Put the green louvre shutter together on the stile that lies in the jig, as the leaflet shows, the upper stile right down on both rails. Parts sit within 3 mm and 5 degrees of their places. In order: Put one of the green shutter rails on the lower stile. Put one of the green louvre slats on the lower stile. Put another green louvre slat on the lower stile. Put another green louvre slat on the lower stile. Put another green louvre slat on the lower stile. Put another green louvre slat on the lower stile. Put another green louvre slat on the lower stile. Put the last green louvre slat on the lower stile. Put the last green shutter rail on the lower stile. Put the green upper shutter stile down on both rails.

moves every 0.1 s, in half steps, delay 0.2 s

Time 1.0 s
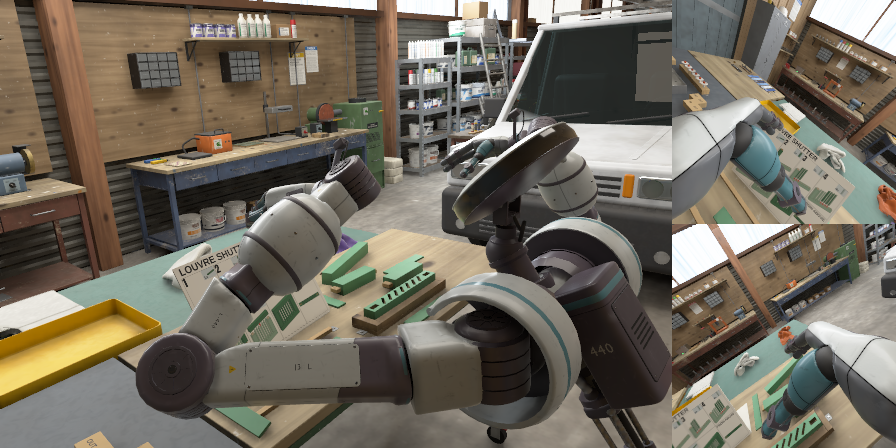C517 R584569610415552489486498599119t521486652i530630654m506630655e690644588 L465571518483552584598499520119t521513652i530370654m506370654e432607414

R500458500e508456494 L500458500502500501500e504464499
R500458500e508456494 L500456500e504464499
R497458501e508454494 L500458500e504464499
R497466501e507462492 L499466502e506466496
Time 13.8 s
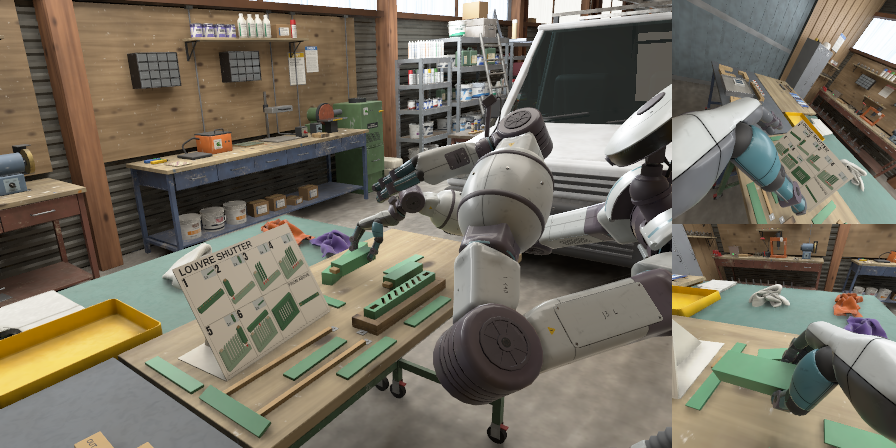C517 R514649646466587464428500569044t522525653i530589655m506590654e660642644 L532557504453552571583499555119t521513652i530370654m506370654e543594395

R500480477509488493500
R499474466512482489500
R498466457517476487500
R498460451522472486500
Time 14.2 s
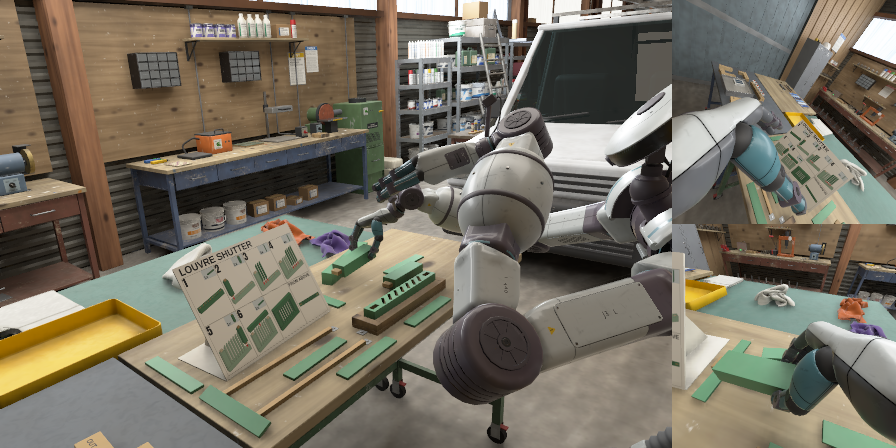C517 R514646641474591467422500562044t522525653i530589655m506590654e657638645 L532557504453552571583499555119t521513652i530370654m506370654e543594395

R500460447524472485500
R500460447524472487500
R500460447524472487500
R500462447523472489500
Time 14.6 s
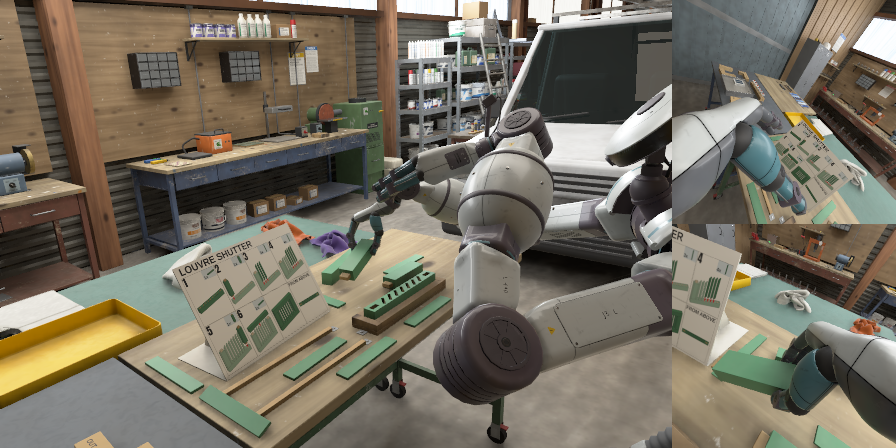C517 R514638631489597480411499545044t522525653i530589655m506590654e649631645 L532557504453552571583499555119t521513652i530370654m506370654e543594395

R500462445524472492500
R502462446524472492500e463476489
R502462448526472492500
R502462446525470494500
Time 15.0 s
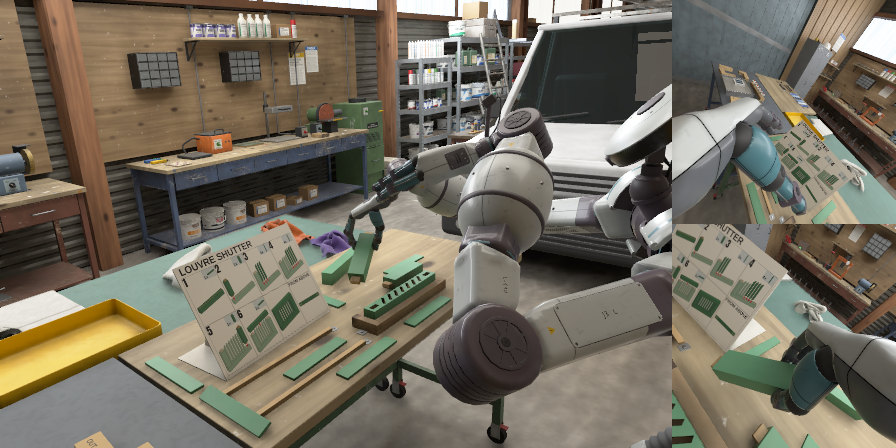C517 R515630620499600498403499525044t522525653i530589655m506590654e641625643 L532557504453552571583499555119t521513652i530370654m506370654e543594395

R502464446527472497500
R504462446526472499500
R504466446526472499500
R504468446525472500500
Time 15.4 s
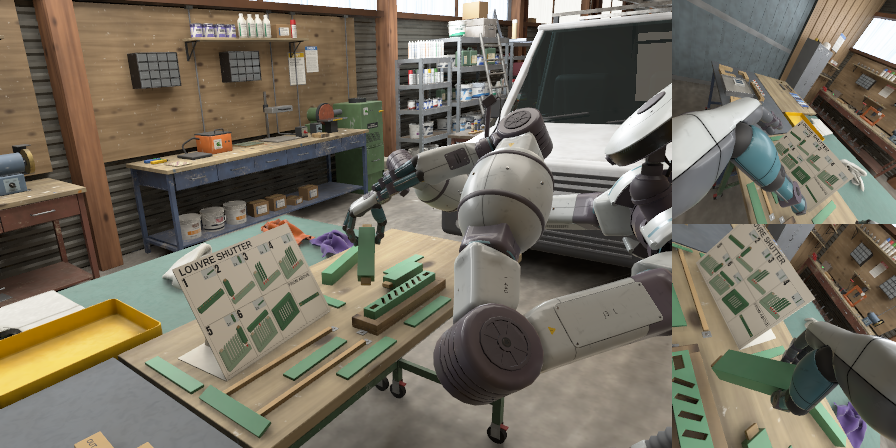C517 R515622609500598518400499504044t522525653i530589655m506590654e635619642 L532557504453552571583499555119t521513652i530370654m506370654e543594395

R504474446525472502500
R506478447525472502500e489472500
R506482447526472505500e495460507
R508486448525472507500e502450511
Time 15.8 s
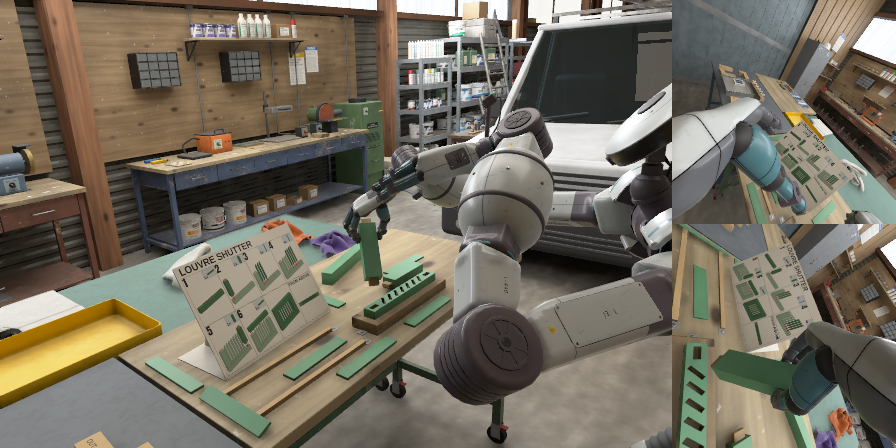C517 R516617598493593537402499483044t522525653i530589655m506590654e631613641 L532557504453552571583499555119t521513652i530370654m506370654e543594395

R508488448523472508500e506444513
R508486448523472508500e510444514
R508490448524472511500t501528493m500491498e511434512
R507492450523472512500e516426514
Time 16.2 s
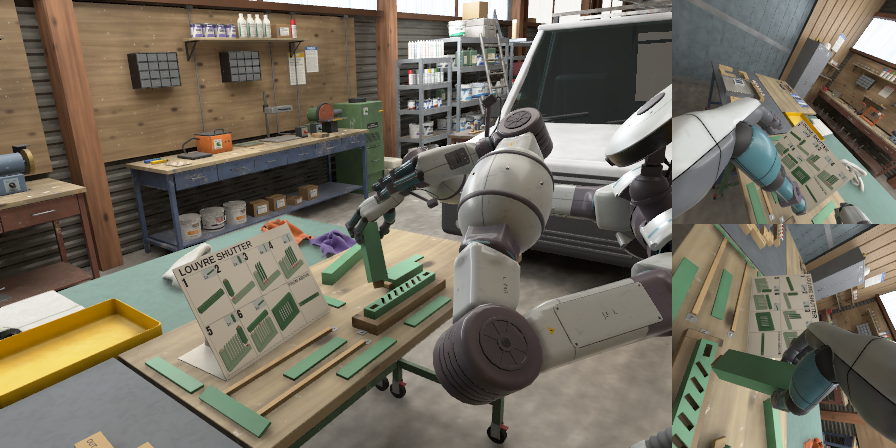C517 R517613587479583552407499462044t523525653i530589655m506589654e631602643 L532557504453552572583499555119t521513652i530370654m506370654e543595395

R509494450521470512500e519426513
R511496451521470514500e518430509
R510498453520472516500e515442505
R508502454517472517500e512456502
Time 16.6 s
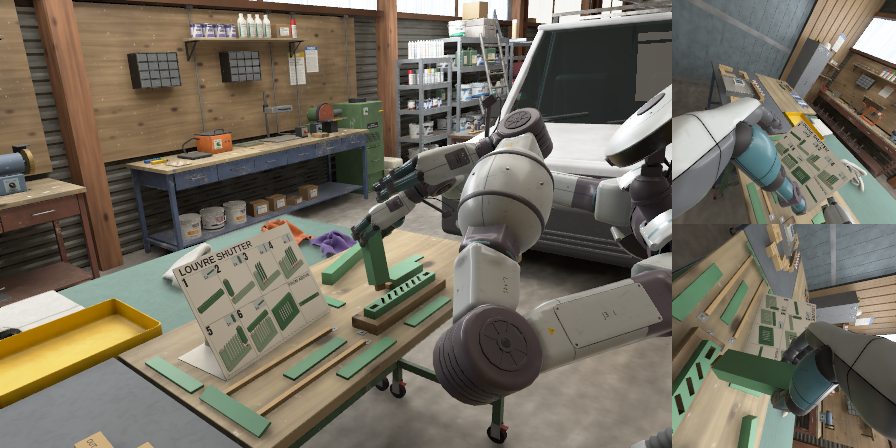C517 R518612576459570559418500443044t522525653i530589655m506590654e634586645 L532557504453552572584499555119t521513652i530370654m506370654e543595395

R506512458516474514500e508472501
R506516464512478513500e509482503
R505524474509484510500e506488502
R503528484506490506500e504486501
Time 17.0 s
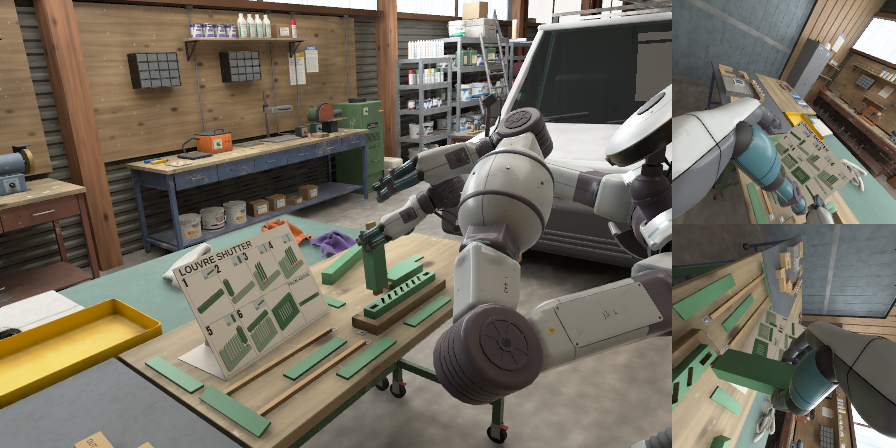C517 R518613567441556558429499429044t522525653i530589655m506590654e636579645 L532557504453552572583499555119t521513652i530370654m506370654e543594395

R501522492e499482497
R501514496e501482498
hold
hold
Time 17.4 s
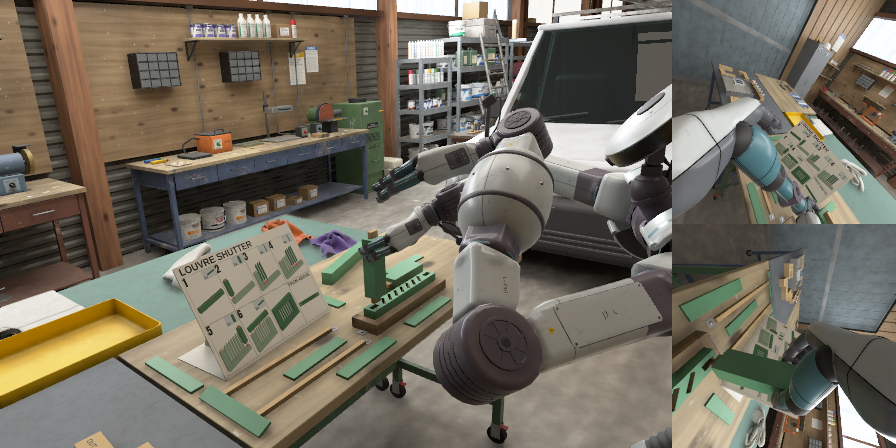C517 R519618565437553557433499426044t522525653i530589655m506590654e636576645 L532557504453552572583499555119t521513652i530370654m506370654e543594395

hold
hold
R497504508e504496501
R495510513502498501500e509488503
R495512515e509488503
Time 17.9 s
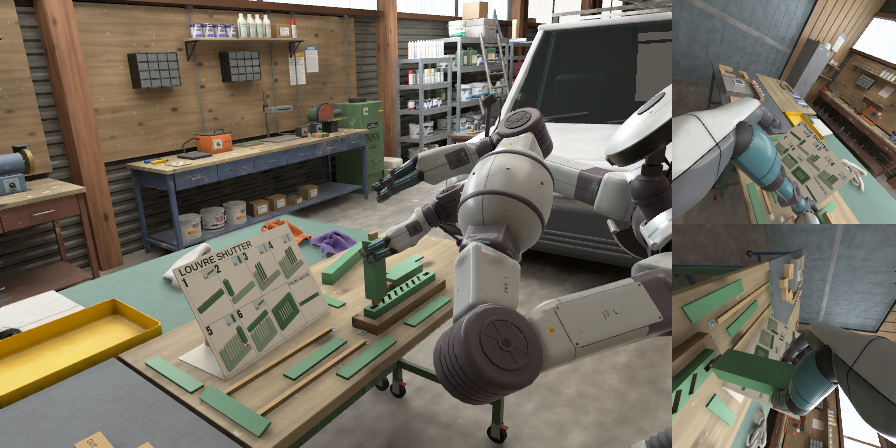C517 R519618565437553557433499426044t522525653i530589655m506590654e637575645 L532557504453552572583499555119t521513652i530370654m506370654e543594395

R497514509e506490502
R498512506e502496501
R500510500e498504499
R500508500e498506499
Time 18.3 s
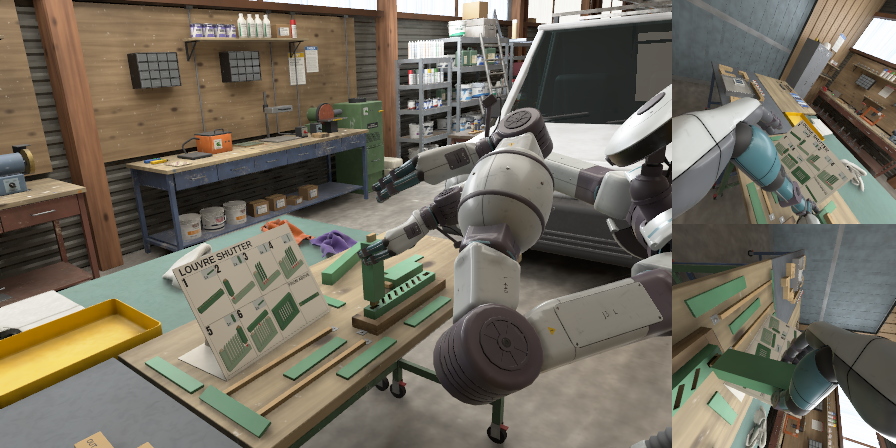C517 R517621568436552557433500425044t522525653i530589655m506590654e638574646 L532557504453552572583499555119t521513652i530370654m506370654e543594395

R500508500e498504499
hold
hold
hold
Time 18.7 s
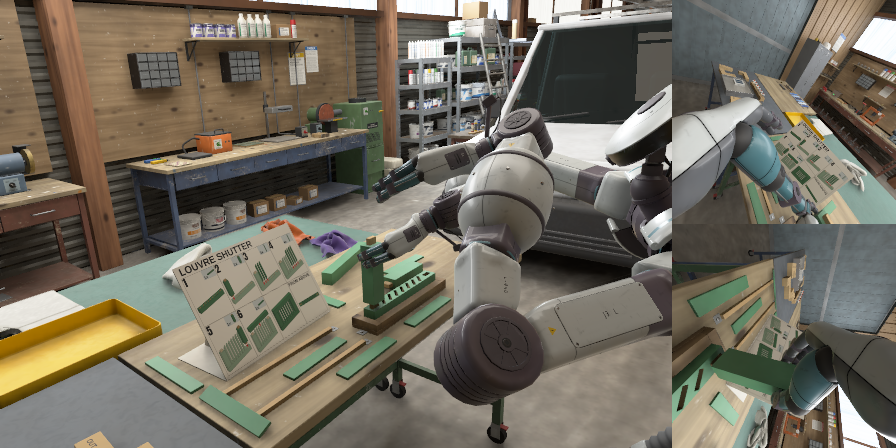C517 R517623568436552557433500425044t522525653i530589655m506590654e638574646 L532557504453552572583499555119t521513652i530370654m506370654e544594395

hold
R501502496502500501500e497488497
R502504494504500501500e491480490
R503506492508498501500e491476490
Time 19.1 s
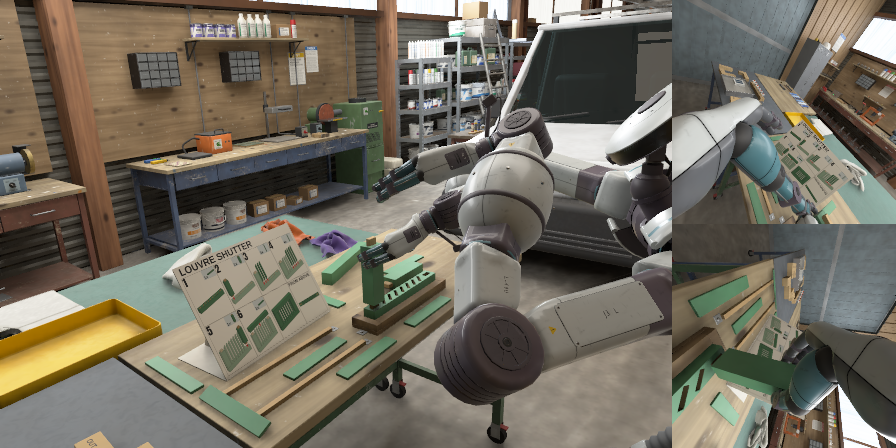C517 R517623568436552557433500425044t522525653i530589655m506590654e637574645 L532557504453552571583499555119t521513652i530370654m506370654e543594395

R503508492508498501500e489482490
R502514494e491496495
R501514498503500499500e494500498
R502514501
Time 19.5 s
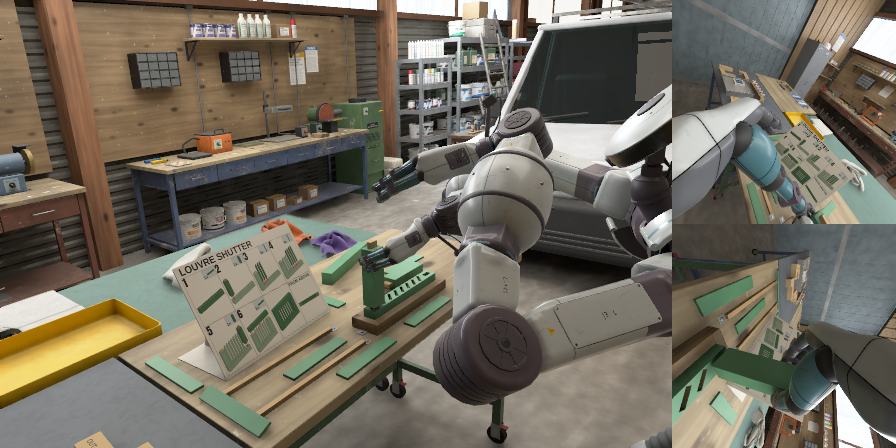C517 R518625566435549558434502425044t522525653i530589655m506590654e635571644 L532557504453552572583499555119t521513652i530370654m506370654e543594395

R502510501
hold
hold
hold
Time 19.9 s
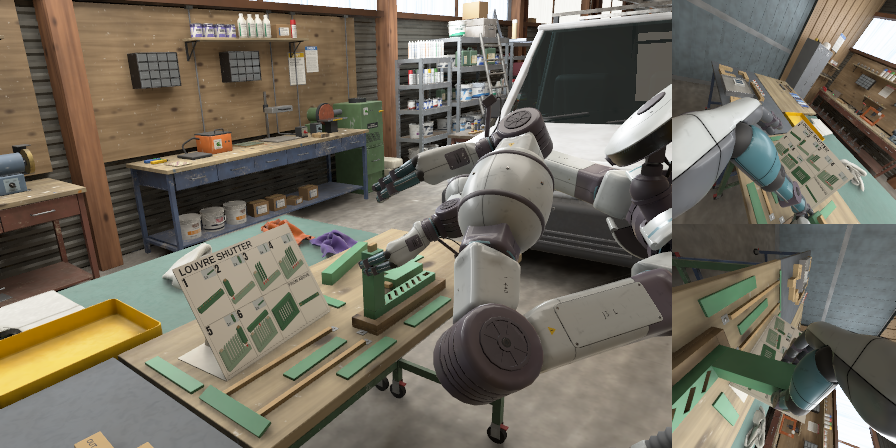C517 R518627566435549559434503425044t522525653i529589654m506589654e635572644 L532557504453552572583499555119t521513652i530370654m506370654e543594395

hold
Lm500501500
Li497500500m500518500
Li494500500m500549485
Rt500528493 Li493500499m502565457
Lm503551444
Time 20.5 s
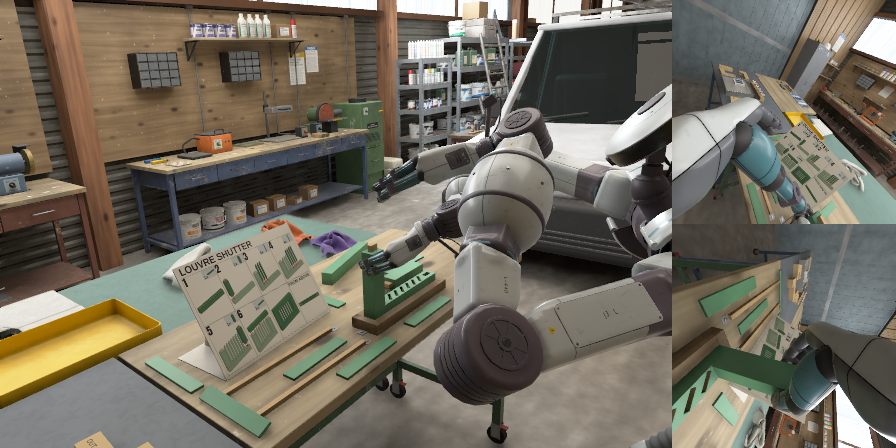C517 R518627566435549559434503425044t522525653i529589654m506589654e635572644 L532557504453552572583499555116t521514652i528371654m506383654e543594395

Lm503523458
Li499500500
Lm500501494
hold
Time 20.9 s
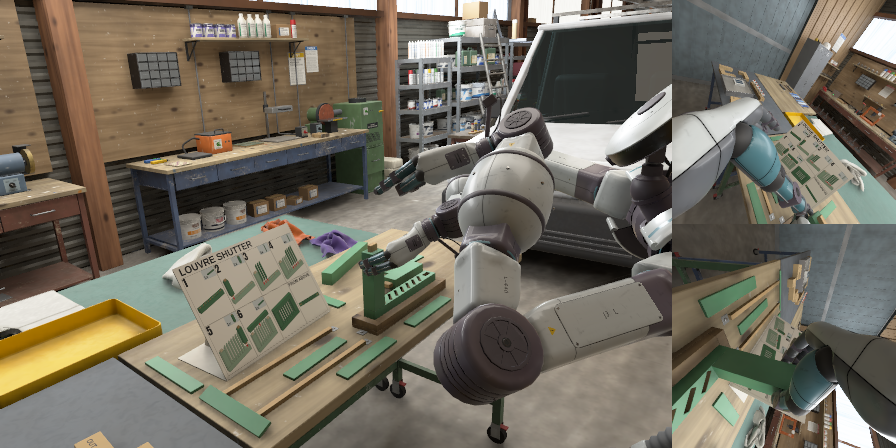C517 R518627566435549559434503425044t522525653i529589654m506589654e635572644 L532557504453552572583499555085t521514652i522370653m509445596e543594395

hold
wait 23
R500502500t500517497i500488498m501494498 L495510507496504499500t500497501i500509502e505492485
R500500500t500503500i500498500m500499500 L489524513493508495500t500494502i500513502e514480467
Rt500499500i500501500m500501500 L482540521489514494500t500491501i500514501e520478454
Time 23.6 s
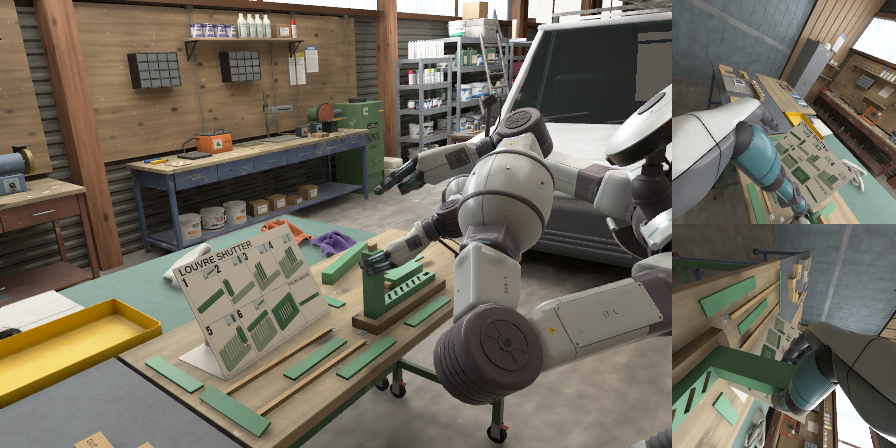C517 R518627566435549559434503425044t522525653i529589654m506590654e635572644 L532558504454552572584499555085t521514652i522371653m509446593e544594394

L475556529486522493500t500490501i500511500e520494460
R499500502500500500500t500500499i500501500m500501500 L469568534482526490500t500490500i500510500e513518475
Rt500499500m500501500 L466576537481528489500t500490500i500505500e507532486
Rt500497500i500504500m500504500 L464576536478530490500t500490500i500504500
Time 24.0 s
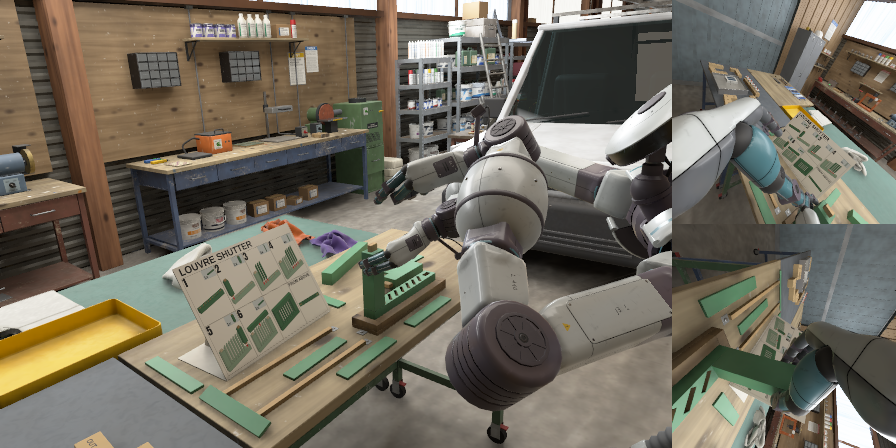C517 R518627566435549559434503425048t522523653i529592655m506591654e635571644 L529568510465561571590500544065t522502654i522389655m509446593e547593388

R501500498t500495500i500505500m500505500 L465578534477530492500t500499500i500503500
R504498495t500497500 L467576529479530495500t500490500i501516499m500500497
R509494493t500499500i500501500 L468580525478530496500t500500499i499500500m500499500
R515488486 L467578520477528498500t499498499i499496500m500500501
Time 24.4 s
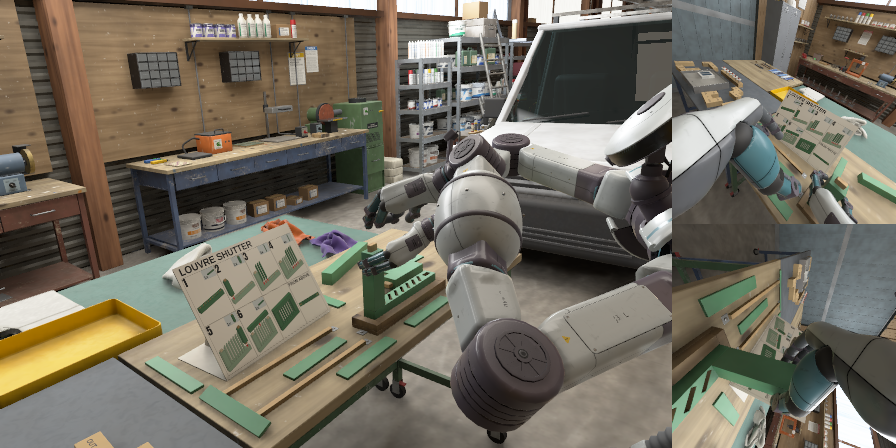C517 R518627566435549559434503425056t522519653i529596655m506596655e635571644 L522585517485575565597499524053t522494654i522396655m509446593e547600387

R524480479 L467578516477528498500t499500500
R537470468 L467578510477528498500t500498500
R544460467500502500500 L469578504478530501500
R545448480496506499500 L470578496478530503500
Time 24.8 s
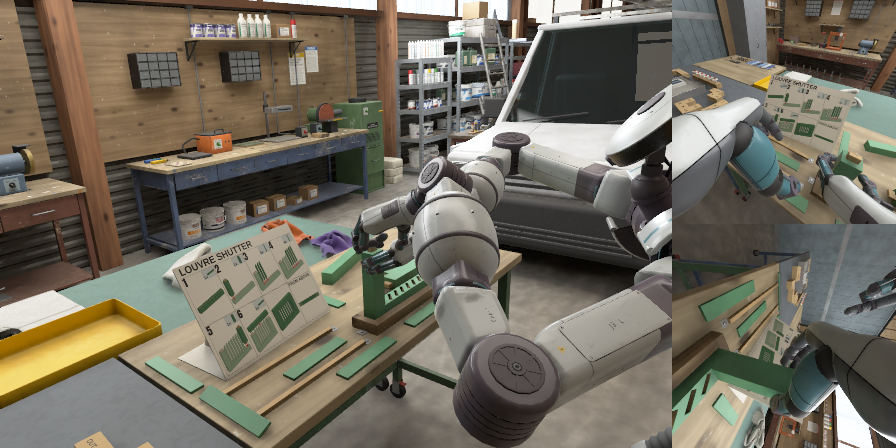C517 R522624562435549559434503425057t522519653i529596655m506597655e635569643 L516602521499585552600500503049t521490653i521395655m509446593e548605388

R542440502492510497500 L469578491478528503500
R538436537489518496500e548460515 L470578487477528505500
R533440569485524495500 L472580484476528507500
R535448589481528493500 L474578478478528507500
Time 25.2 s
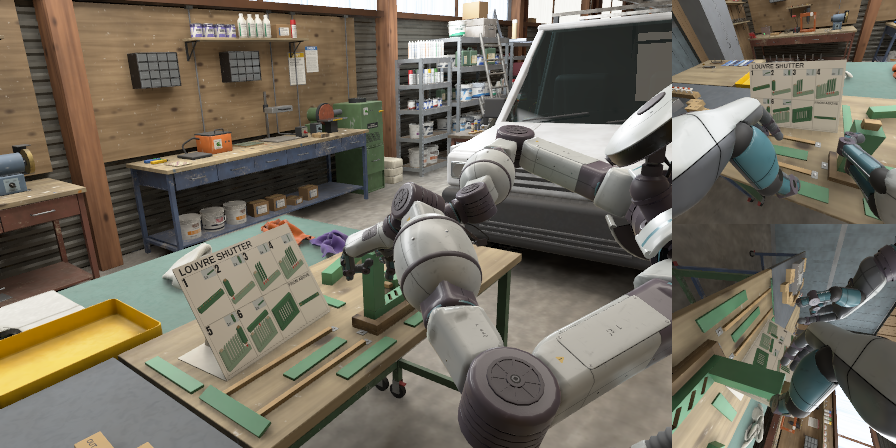C517 R532612560439551560430500428057t522519653i529596655m506597655e641562644 L509619519508593536598500481048t522489653i521395655m509446593e549610387

R536460597479532495500 L473578474478528507500e510506482
R538466598478534496500 L475578470480528510500
R537468600477534498500e582504527 L474576465479528512500
R539470601477532500500 L477578464481526510500
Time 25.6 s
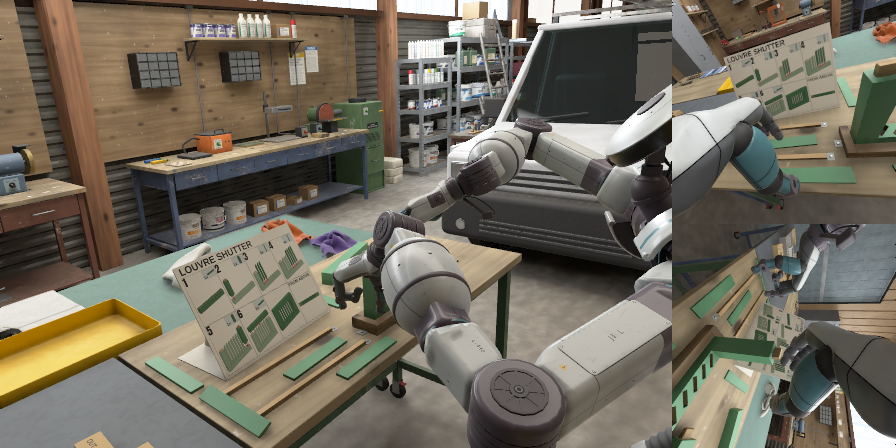C517 R540602579454563563417494445057t522519653i529596655m506597655e658561651 L503637514508598518592500460048t522489653i521395655m509446593e551612383

R541468601478532503500 L478576467483524511500
R541470601478534503500 L484572473487518508500
R539470601479534505500 L490560481492512506500
R539472601481532506500e576518512 L494544492497506503500
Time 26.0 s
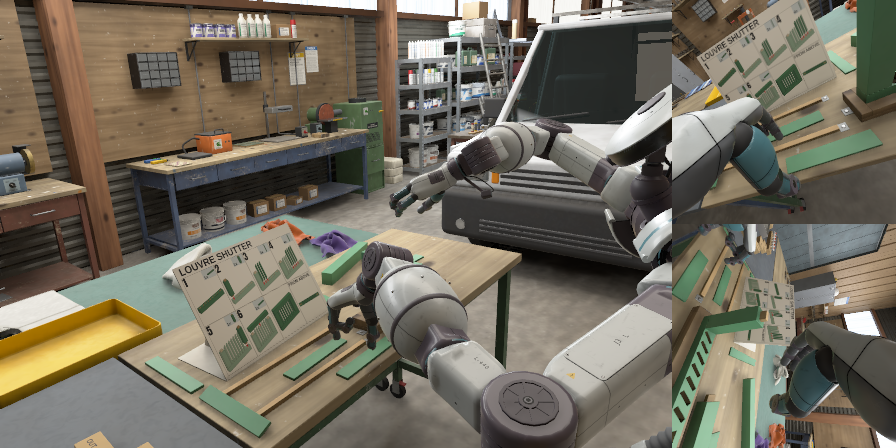C517 R550596601468573560406485468057t522519653i529596655m506597655e676565656 L498653506502600503583500443048t522489653i521395655m509446593e554615380

R539470601480532508500e575518510 L497526497499502502500
R541468601480532510500e568520505 L500512500
R543470602481532510500e563524503
R541472601483532511500e559524502 L502500501
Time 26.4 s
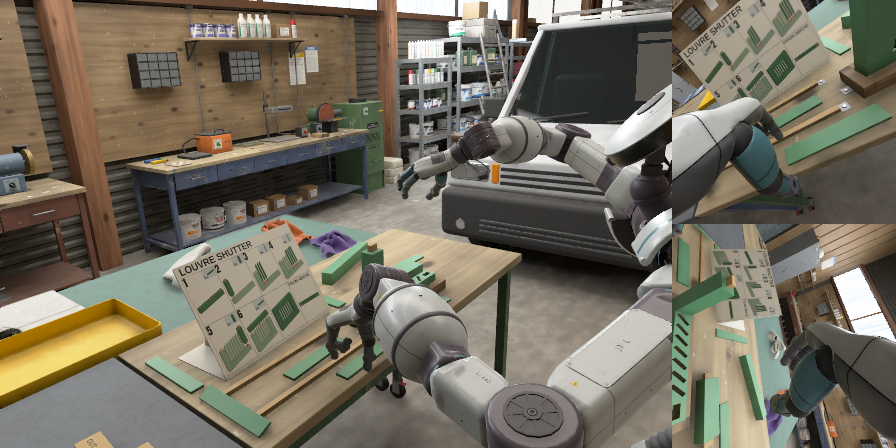C517 R559590623477581554403477494057t522519653i529596655m506597655e693570658 L497662504500600500580500440048t522489653i521395655m509446593e555618379

R541472601483532513500e558522499
R541470599484534516500
R543470600486534516500
R543472602488532517500 L500500500
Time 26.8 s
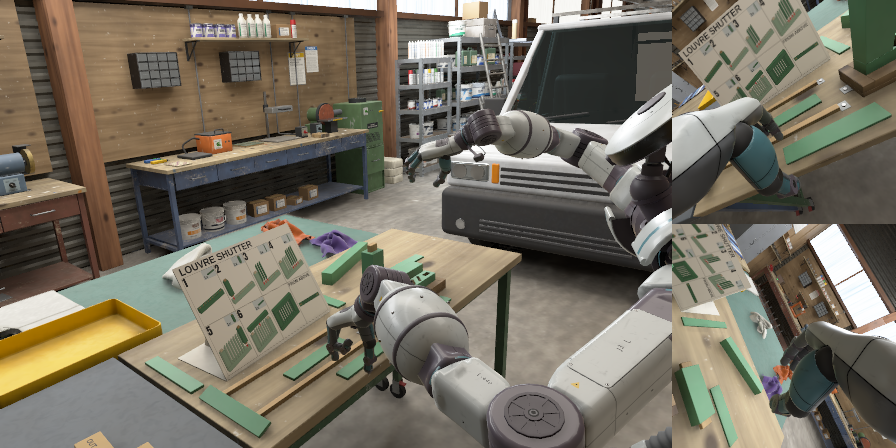C517 R568584644482587546407469521057t522519653i529596655m506597655e706575658 L497662504500600500580500440048t522489653i521395655m509446593e555618379

R543472602488532517500
R541472599489532519500
R541472599491532520500
R544472598493532521500
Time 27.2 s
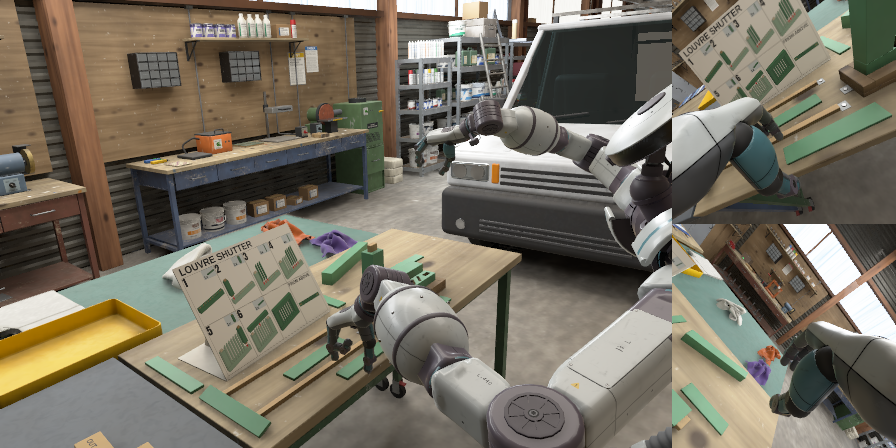C517 R578578666481589541420461546057t522519653i529596655m506597655e715580657 L497662504500600500580500440048t522489653i521395655m509446593e555618379

R544472598495532521500
R541474593495530520500
R536478585498528518500
R527482562499522515500
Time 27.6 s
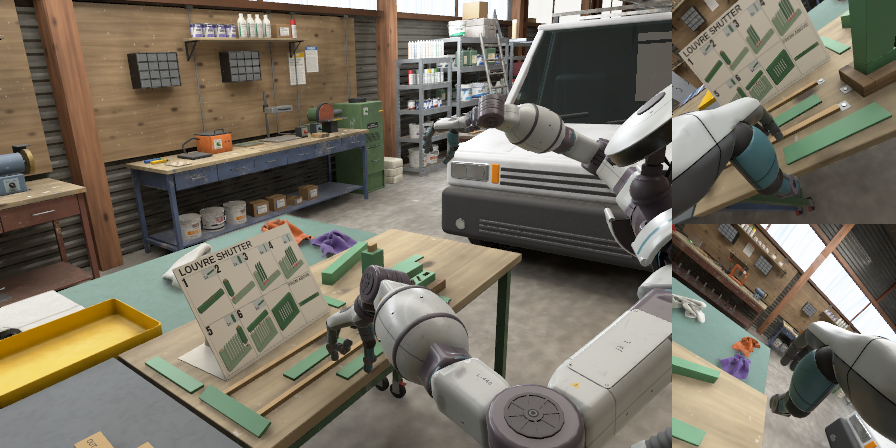C517 R587572688476589540440454566057t522519653i529596655m506597655e721583656 L497662504500600500580500440048t522489653i521395655m509446593e555618379

R516488539501514509500
R506494519
R501498504502502501500
hold
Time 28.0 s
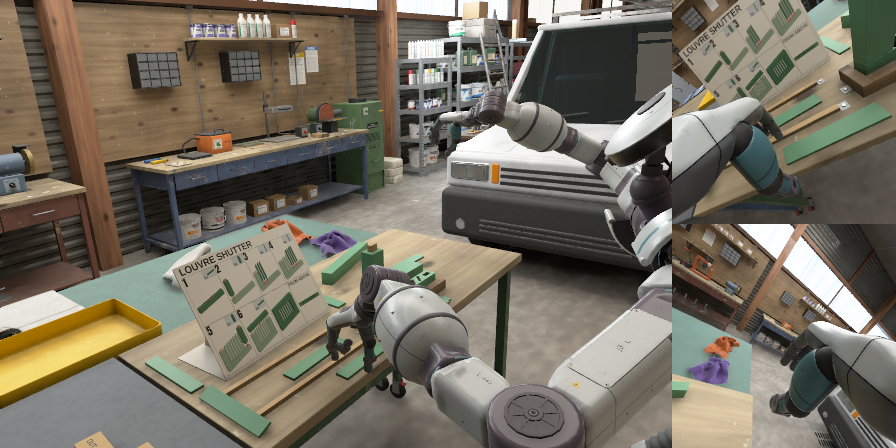C517 R592568700474587542454451574057t522519653i529596655m506597655e723584656 L497662504500600500580500440048t522489653i521395655m509446593e555618379

hold
hold
hold
hold
R498500499
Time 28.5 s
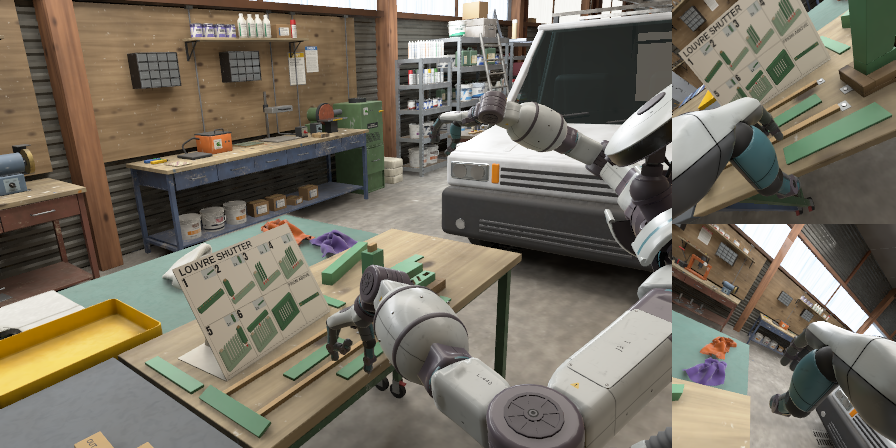C517 R592568700474587543454450574057t522519653i529596655m506597655e723584656 L497662504500600500580500440048t522489653i521395655m509446593e555618379

hold
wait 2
L499512497
L495522496
L495526496
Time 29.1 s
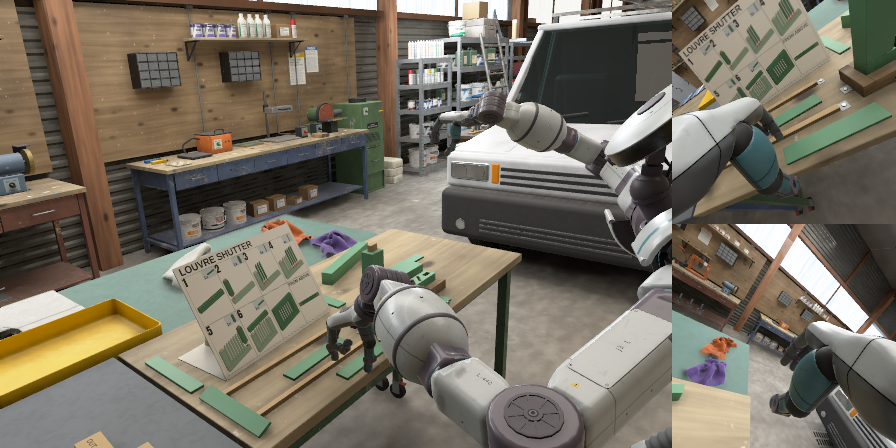C517 R592568700474587543454450574057t522519653i529596655m506597655e723584656 L497662504500600500580500440048t522489653i521395655m509446593e555618379

L497524497
L501522498
L503516499e501498498
L505510498
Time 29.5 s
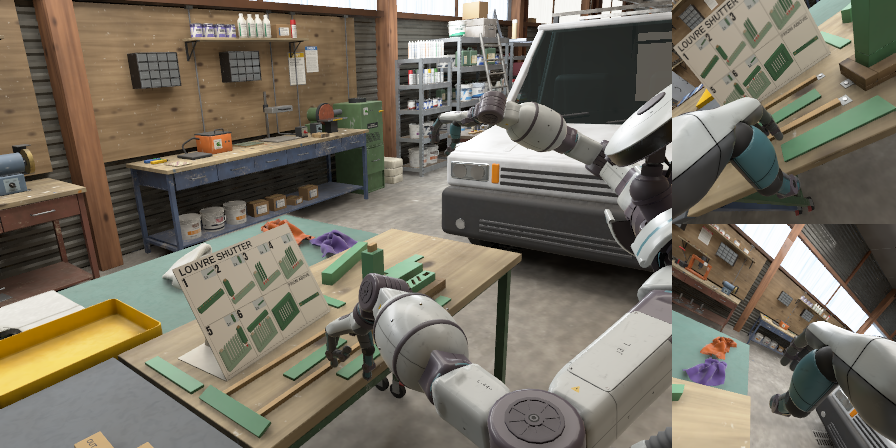C517 R592568700474587543454450574057t522519653i529596655m506597655e723584656 L496667503500600500580500440048t522489653i521395655m509446593e556620378

L507502492
L513502488
L515498486
L510494491
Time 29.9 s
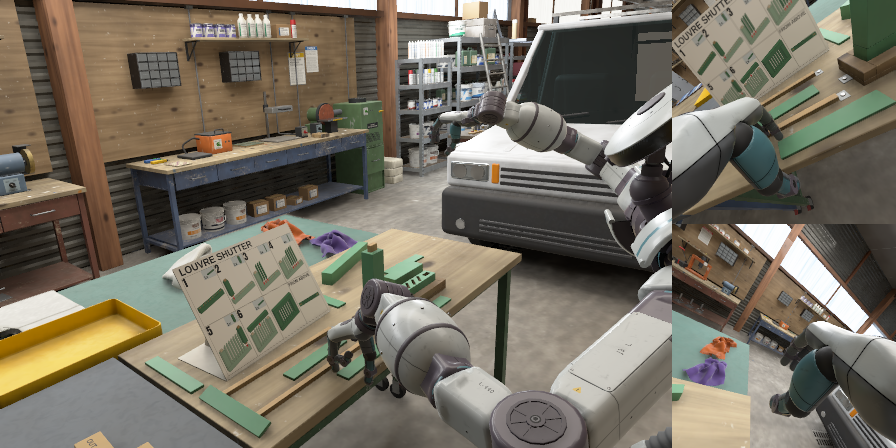C517 R592568700474587543454450574057t522519653i529596655m506597655e723584656 L498669502500600500580500440048t522489653i521395655m509446593e557619376

L501488498
R500502500 L495480509
L490476516
L487480519501500503500
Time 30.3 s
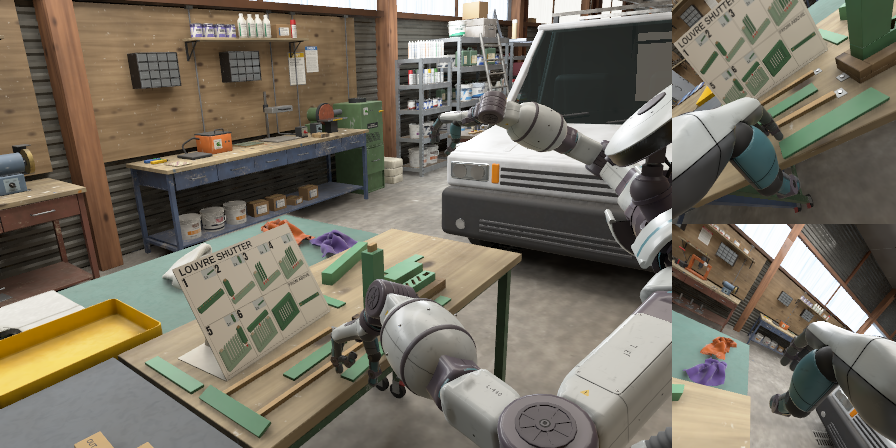C517 R592568700474587543454450574057t522519653i529596655m506597655e723584656 L499667500500600500580500440048t522489653i521395655m509446593e557619376

L485488518
L492494512
hold
hold
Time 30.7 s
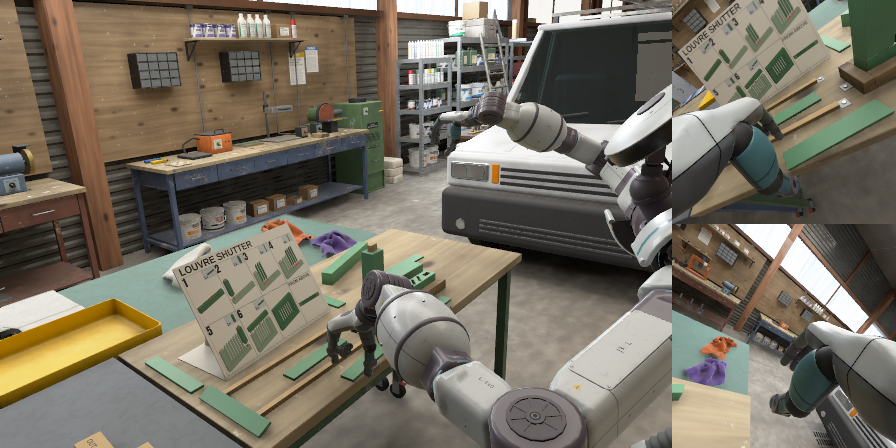C517 R592568700474587543454450574057t522519653i529596655m506597655e723584656 L496664504499600501580502440048t522489653i521395655m509446593e555619379

L500506500t500499499i500502498
L500514500t501495494i501505492
L499522502t502491486i502508487
L499528502t502490482i503508484
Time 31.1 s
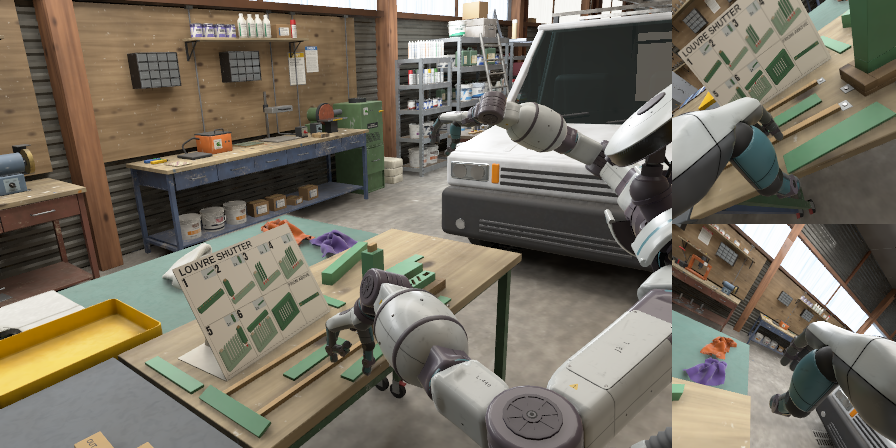C517 R592568700474587543454450574057t522519653i529596655m506597655e723584656 L496664505499600501580502440046t522488652i521397653m509446593e555619379

L499530502t501496490i501503492
L500526500t500497494i500501499
L500522500i500502498
L500520500i501502497e503504499
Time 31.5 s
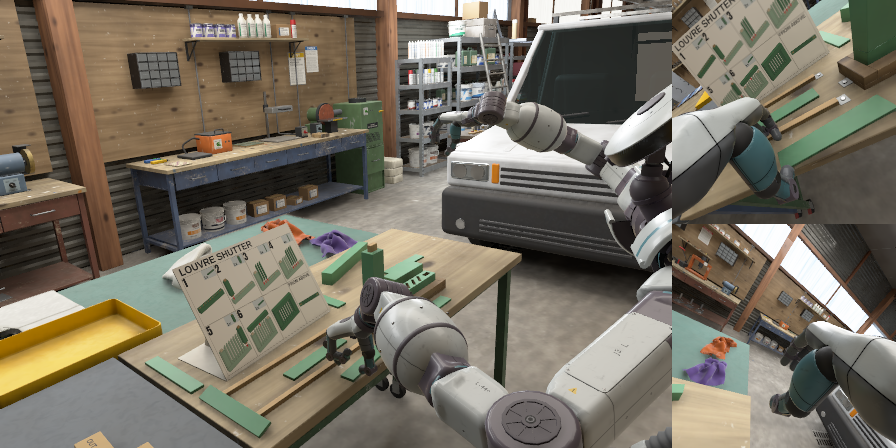C517 R592568700474587543454450574057t522519653i529596655m506597655e723584656 L496670505499600501580501440031t524477636i524406638m509446593e556622380

L500516500t501500499e501500498
L498512499t500500499e501500498
L501510498
L501512498
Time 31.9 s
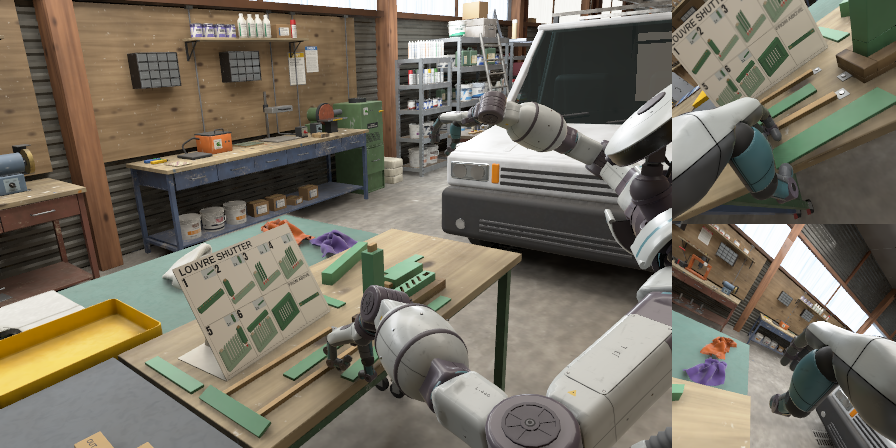C517 R592569700474587543454450574057t522519653i529596655m506597655e723584656 L496674505499600501580502440028t524476633i525408635m509446593e556622379

L498514499
L498514499
hold
hold
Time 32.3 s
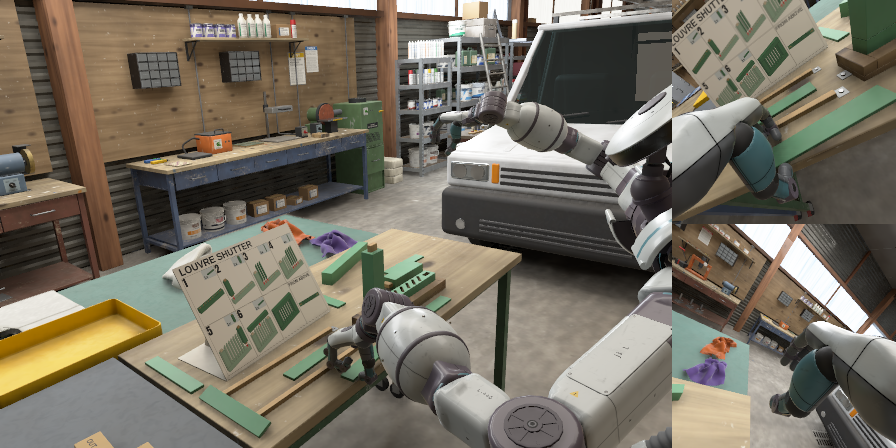C517 R592568700474587543454450574057t522519653i529596655m506597655e723584656 L496674505497600502580503440028t524475633i525409635m509446593e557623379

Li499498501
hold
Lt501499501i500500501
L497504501t500496501i500504501
L497498501t500495500
L498498499t500500499i501505500
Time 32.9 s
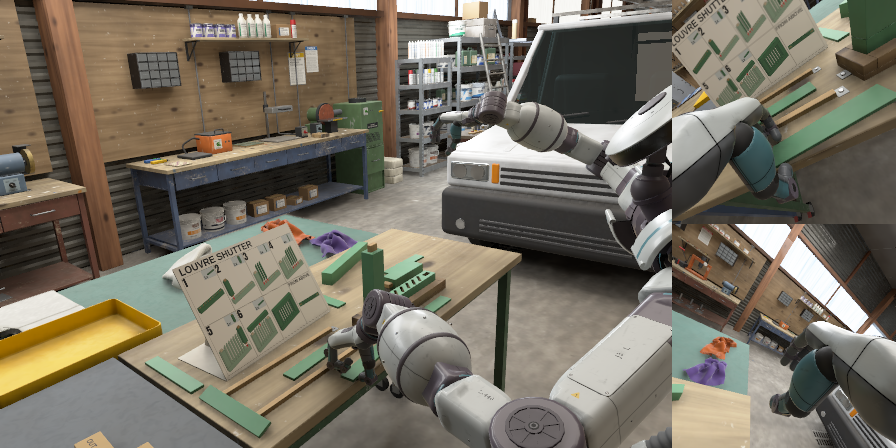C517 R592568700474587543454450574057t522519653i529596655m506597655e723584656 L496675505497600502580504440027t524475633i525410635m509446593e557623379

Li501505500
Li501505500
Li500505500
Li500505500
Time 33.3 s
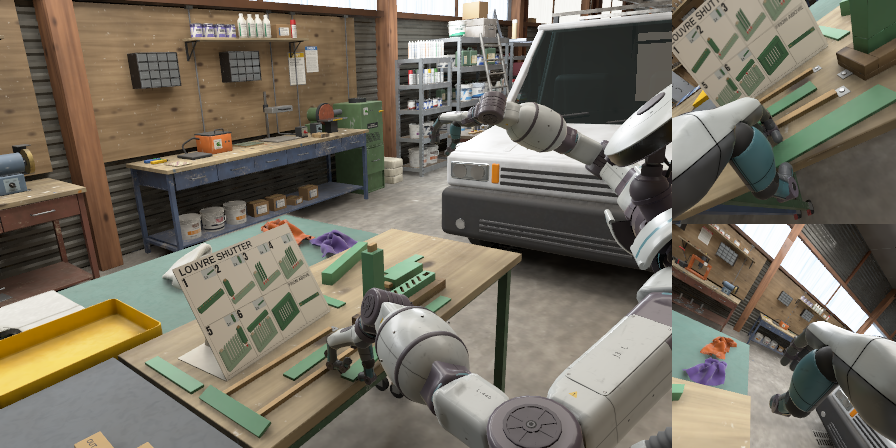C517 R592568700474587543454450574057t522519653i529596655m506597655e723584656 L496675505498600501580502440023t524474633i526416635m509446593e556623379

Li501505500
L500496500t500496500i500502499m500500499
L500492500t500492499i501505497m500501496
L501486503t501488497i502509495
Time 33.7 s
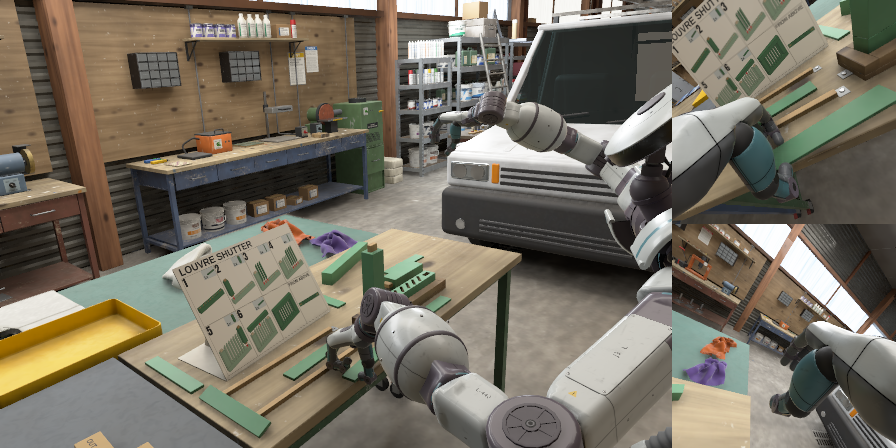C517 R592568700474587543454450574057t522519653i529596655m506597655e723584656 L496674505499600501580502440021t524475633i526421636m509446593e556622379

L501478503t501491497m500500496
L503466503t500489496i502514495m500500496
L502456505m500500496
L506446508m500500496
